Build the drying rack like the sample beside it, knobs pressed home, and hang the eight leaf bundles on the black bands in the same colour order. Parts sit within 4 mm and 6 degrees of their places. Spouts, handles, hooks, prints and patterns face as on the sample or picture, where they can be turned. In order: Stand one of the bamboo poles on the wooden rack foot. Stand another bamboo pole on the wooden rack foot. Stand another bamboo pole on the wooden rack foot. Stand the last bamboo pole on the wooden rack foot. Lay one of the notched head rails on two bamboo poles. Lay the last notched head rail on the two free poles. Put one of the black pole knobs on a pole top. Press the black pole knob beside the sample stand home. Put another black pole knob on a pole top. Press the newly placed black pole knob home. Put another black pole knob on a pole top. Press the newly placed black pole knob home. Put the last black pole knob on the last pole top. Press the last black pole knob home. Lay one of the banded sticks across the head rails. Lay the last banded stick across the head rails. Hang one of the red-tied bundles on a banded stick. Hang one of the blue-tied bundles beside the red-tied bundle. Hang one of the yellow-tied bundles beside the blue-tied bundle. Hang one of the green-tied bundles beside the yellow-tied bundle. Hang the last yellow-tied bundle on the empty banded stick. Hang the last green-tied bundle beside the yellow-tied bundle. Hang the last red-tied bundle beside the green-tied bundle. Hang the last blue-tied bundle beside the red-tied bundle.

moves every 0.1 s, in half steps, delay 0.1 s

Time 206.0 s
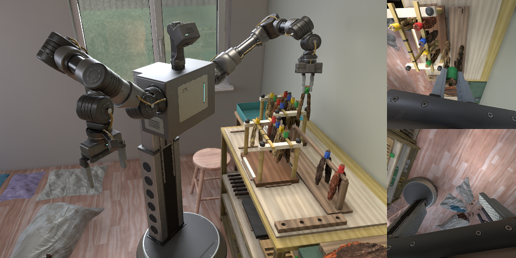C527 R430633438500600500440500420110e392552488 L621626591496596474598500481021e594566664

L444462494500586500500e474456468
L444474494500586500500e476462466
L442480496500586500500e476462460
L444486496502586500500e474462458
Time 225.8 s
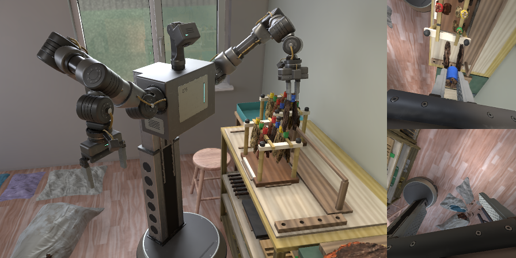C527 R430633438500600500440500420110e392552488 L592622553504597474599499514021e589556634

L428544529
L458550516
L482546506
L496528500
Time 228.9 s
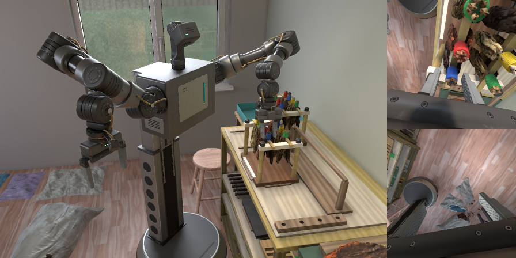C527 R430633438500600500440500420110e392552488 L576669560504597474599500514044e604579625

L490428498500500500540
L468428496500500500540e468444504
L442438492500500500540e460440486
L420450489500500500532
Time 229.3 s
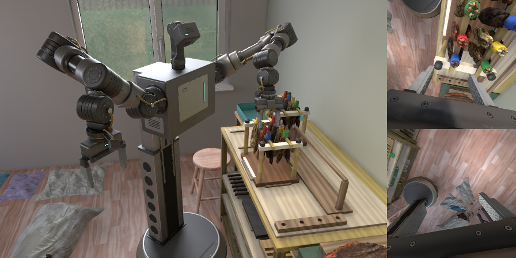C527 R430633438500600500440500420110e392552488 L573655559504596474599500514078e599570629

L412462487
L426474489
L448484494
L476492498
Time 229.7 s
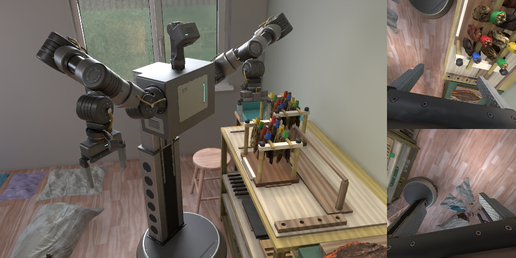C527 R430633438500600500440500420110e392552488 L557646557504596474599499514110e590559621

hold
hold
hold
hold
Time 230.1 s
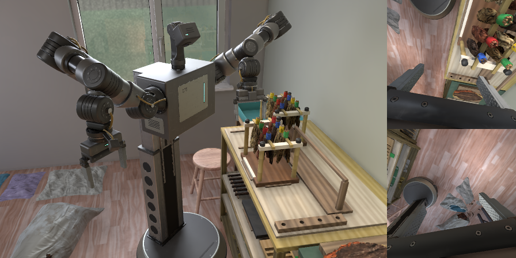C527 R430633438500600500440500420110e392552488 L554645556504596474599500514110e588558619

hold
hold
hold
hold
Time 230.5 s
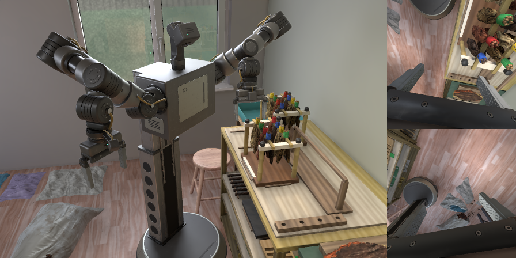C527 R430633438500600500440500420110e392552488 L554645556504596474599500514110e589558619

hold
hold
hold
hold
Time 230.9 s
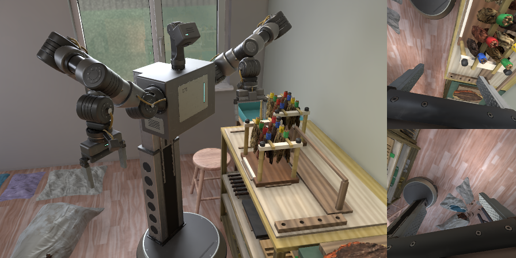C527 R430633438500600500440500420110e392552488 L554645556504596474599500514110e589558619

hold
hold
hold
hold
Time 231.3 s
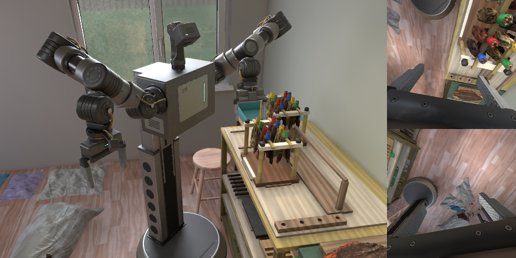C527 R430633438500600500440500420110e392552488 L554645556504596474599500514110e589558619

done
